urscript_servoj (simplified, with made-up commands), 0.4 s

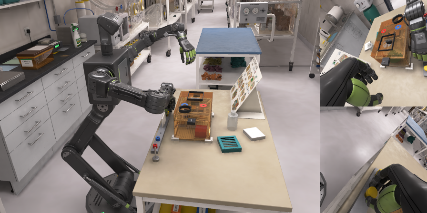R joints 80 19 -100 110 79 -44 -5, 318 88 864, 0 0 -100, -11 99 0, 20, tips 16 31 124, 21 66 125, 3 66 125, -13 61 122, -27 63 109. L joints 115 78 -91 109 114 -75 -17, 414 308 1113, 0 0 -100, -64 77 0, 31, tips 15 -24 125, 21 -70 126, 4 -70 125, -12 -70 122, -28 -73 109. Torso joints 409. Base. Camera 608 -1460 1665, -19 88 -44, 98 18 -5
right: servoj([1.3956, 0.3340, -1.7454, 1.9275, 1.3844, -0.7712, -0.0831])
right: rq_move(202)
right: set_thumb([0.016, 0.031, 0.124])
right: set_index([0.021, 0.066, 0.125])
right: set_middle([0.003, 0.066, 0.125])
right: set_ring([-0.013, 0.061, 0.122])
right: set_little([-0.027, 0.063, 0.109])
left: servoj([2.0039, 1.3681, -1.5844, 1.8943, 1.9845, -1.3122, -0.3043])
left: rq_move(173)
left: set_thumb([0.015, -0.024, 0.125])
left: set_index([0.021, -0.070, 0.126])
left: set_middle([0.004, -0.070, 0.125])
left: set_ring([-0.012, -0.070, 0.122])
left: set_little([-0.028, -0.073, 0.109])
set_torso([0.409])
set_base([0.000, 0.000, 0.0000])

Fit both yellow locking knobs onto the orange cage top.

right: servoj([1.4353, 0.3413, -1.7104, 1.9524, 1.4288, -0.8046, -0.0740])
right: rq_move(240)
right: set_thumb([0.016, 0.049, 0.118])
right: set_index([0.020, 0.054, 0.122])
right: set_middle([0.004, 0.059, 0.123])
left: servoj([1.9655, 1.3619, -1.5820, 1.9252, 2.0375, -1.2958, -0.4049])
left: rq_move(143)
left: set_thumb([0.015, -0.018, 0.125])
left: set_index([0.021, -0.075, 0.126])
left: set_middle([0.004, -0.075, 0.125])
left: set_ring([-0.012, -0.076, 0.122])
left: set_little([-0.028, -0.078, 0.109])
set_base([0.000, 0.000, 0.0002])
